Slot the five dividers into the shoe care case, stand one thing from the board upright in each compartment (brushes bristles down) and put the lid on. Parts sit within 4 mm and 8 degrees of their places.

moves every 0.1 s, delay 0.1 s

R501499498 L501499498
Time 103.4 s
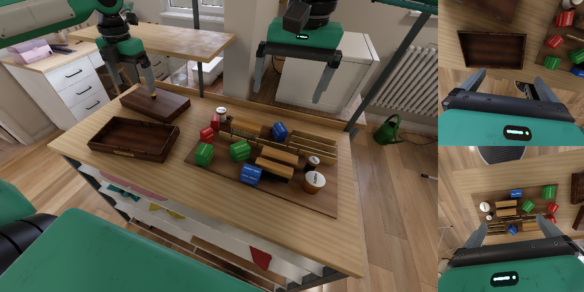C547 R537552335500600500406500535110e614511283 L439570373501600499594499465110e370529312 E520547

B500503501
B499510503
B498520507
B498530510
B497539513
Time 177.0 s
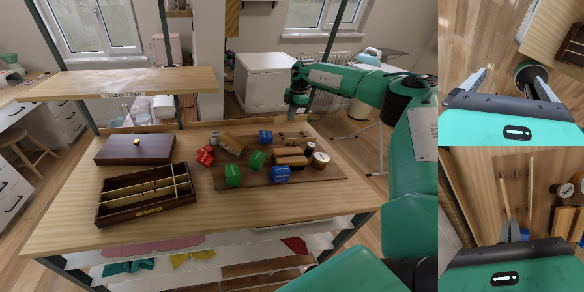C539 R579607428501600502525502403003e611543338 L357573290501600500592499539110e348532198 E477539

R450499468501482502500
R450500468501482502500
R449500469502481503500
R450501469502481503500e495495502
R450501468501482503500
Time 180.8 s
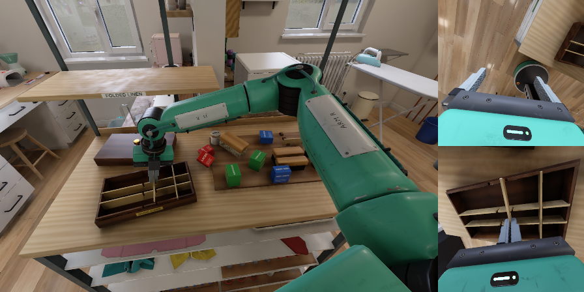C539 R447619349479598495593521530003e550543353 L357573290501600500592499539110e349532198 E477539

hold
hold
R501501500
R502503500
R502504500500499500500
R502503500
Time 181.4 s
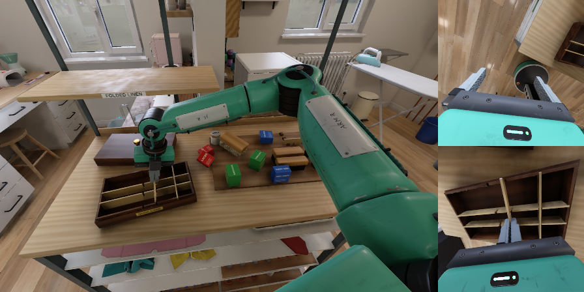C539 R448620350479598494593521530003e550543353 L357573290501600500592499539110e349532198 E477539

R502502500
R503501500
R504500500
R504500500
R503500499501500496500
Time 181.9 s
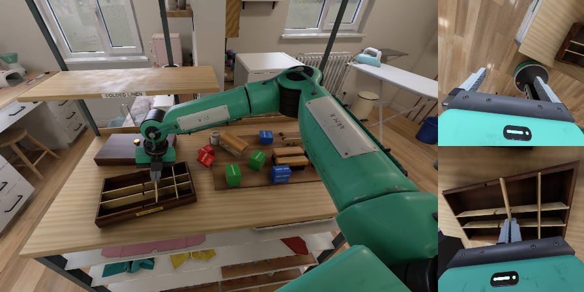C539 R448620350479598494593522530003e551544353 L357573290501600500592499539110e349532198 E477539

R502500499503500492500
R500501499504500489500
R500501499504500490500
R500501499503500490500
R500500499503500491500
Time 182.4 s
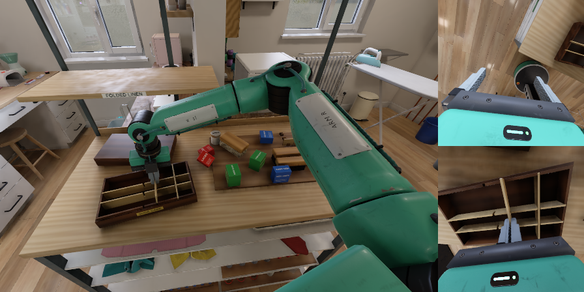C539 R448621350495600500595505531003e541540351 L357573290501600500592499539110e349532198 E477539

hold
hold
R501499500500500500500
hold
hold
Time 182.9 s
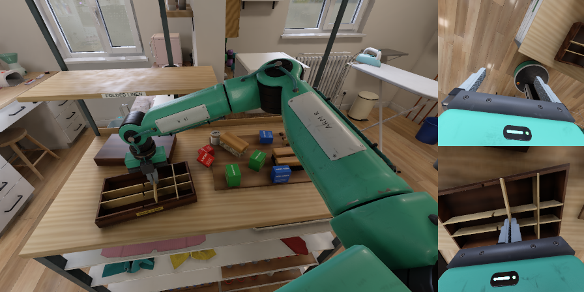C539 R447621349500600501595499531003e537540350 L357573290501600500592499539110e349531198 E477539

hold
hold
R501500499501500500500
R500501500503500501500
R500502500504500501500
R501502500503500501500
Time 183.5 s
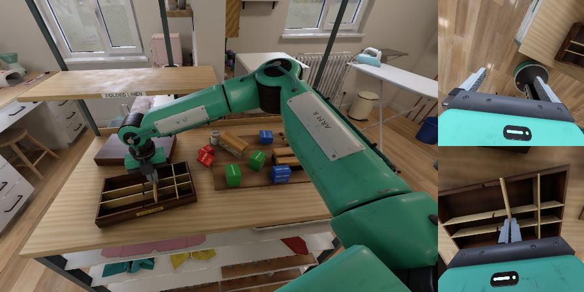C539 R447622350500600504595499531003e537539350 L357573290501600500592499539110e349532198 E477539

R502501498502500501500
R503500496
R502500496500500500500
R501501498497500499500
R501503500496500499500
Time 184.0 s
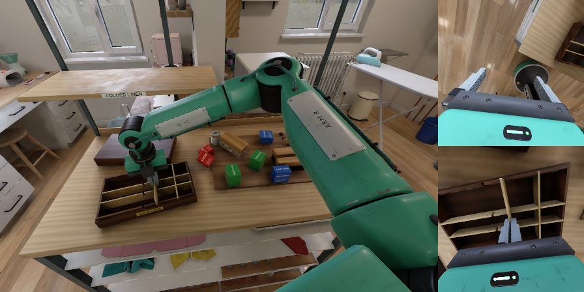C539 R447623349500600505595499531003e537539350 L357573290501600500592499539110e349532198 E477539

R501504500
R501505500499500500500
R501505499
R501505499
R501505500
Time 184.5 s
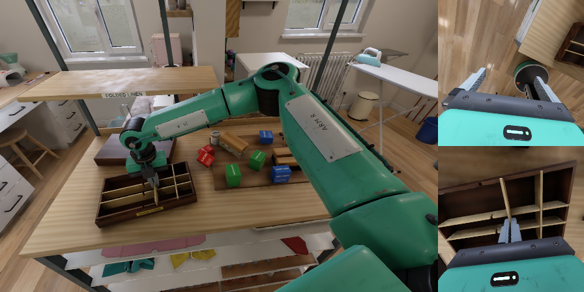C539 R447626349500600502595499531003e536542351 L357573290501600500592499539110e349532198 E477539

R501505500
R501505500
R501505499
R501505499
R501504499
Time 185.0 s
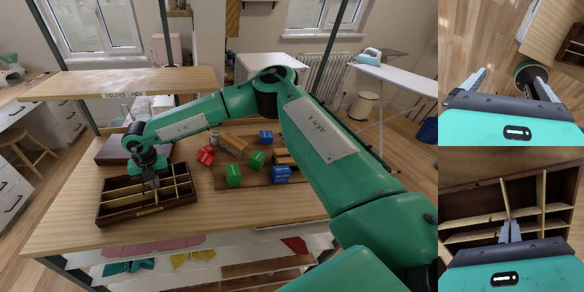C539 R447629349500600502595499531003e536543351 L357573290501600500592499539110e348532198 E477539

hold
R501501499
hold
hold
R501499500
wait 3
R501499499500500500510
hold
hold
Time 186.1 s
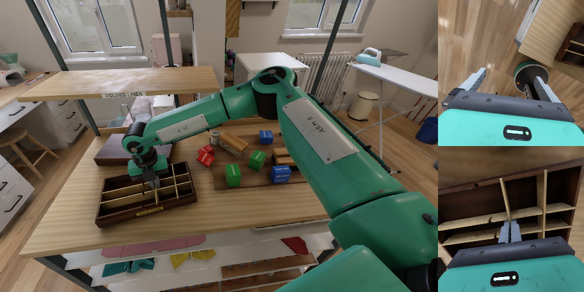C539 R447629349501600502595499531012e536544351 L357573290501600500592499539110e349532198 E477539

hold
R502497499
R503490499
R503481499
R502470499
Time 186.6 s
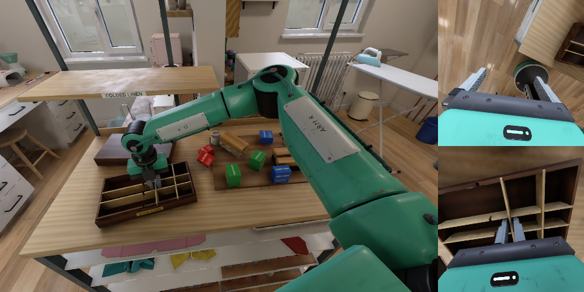C539 R448626349500600502595499531013e537542351 L357573290501600500592499539110e349532198 E477539

R508465502500499500500
R523466509500496500500
R538474516500492500500
R548484521500489500500
R552491522499487500500
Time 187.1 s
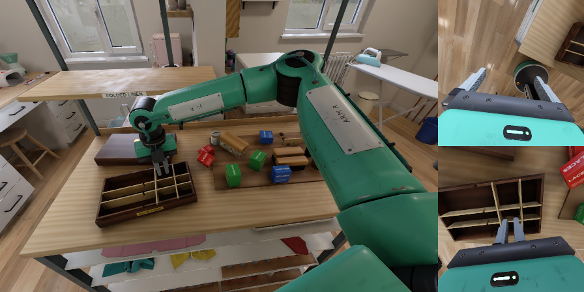C539 R461611355500600502592499540013e552535352 L357573290501600500592499539110e349532198 E477539

R552496523499486500500e549502501
R552498522500486500503e547501498
R552499522500486500500
R553500523500486500500
R553500523500486500500
